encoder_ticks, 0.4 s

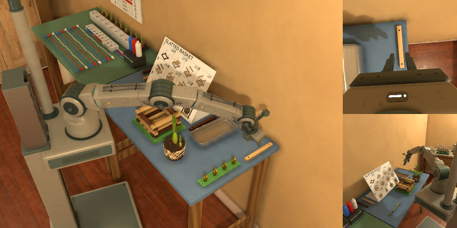R joints 34 71 20 46 -2 47 -45, 776 -286 95, 39 12 -91, 29 -96 0, 30. Torso joints 571. Base. Camera 55 -1263 1298, 24 71 -66, 94 -33 -2
2431,2857,2276,2568,2022,2586,1533,30,571,0,0,2048

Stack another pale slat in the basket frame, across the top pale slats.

2431,2875,2275,2552,2022,2581,1527,30,571,0,0,2048
